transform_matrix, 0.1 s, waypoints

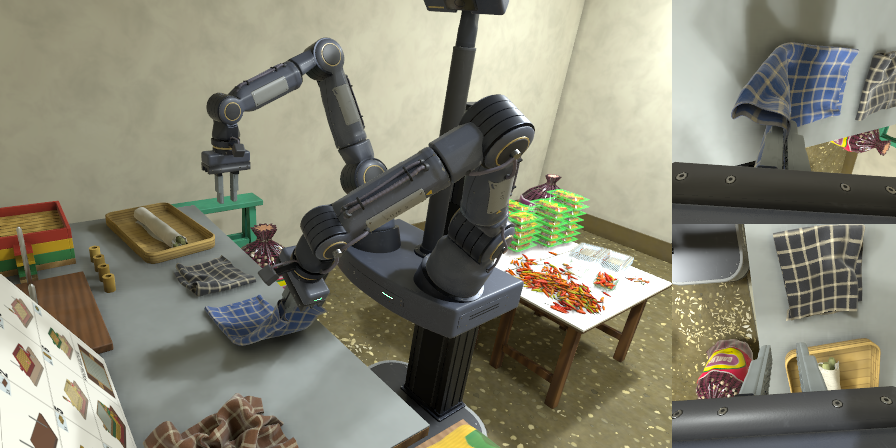R 429 -306 962, 0 1 -100, 100 1 0, 25. L 487 95 882, 1 -47 -88, -3 -88 47, 2. Base. Camera 904 759 1390, -57 -72 -39, -80 59 7
right matrix: -0.013 1.000 -0.004 0.429 1.000 0.013 0.009 -0.306 0.009 -0.004 -1.000 0.962; gripper: 0.025
left matrix: 1.000 -0.027 0.012 0.487 -0.018 -0.882 -0.471 0.095 0.023 0.470 -0.882 0.882; gripper: 0.002
base: 0.000 0.000 0.000

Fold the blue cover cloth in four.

right matrix: -0.015 1.000 -0.014 0.422 1.000 0.015 0.022 -0.335 0.022 -0.014 -1.000 0.962
left matrix: 1.000 0.001 0.002 0.486 0.002 -0.937 -0.350 0.077 0.001 0.350 -0.937 0.892; gripper: 0.000
base: 0.000 0.001 0.000
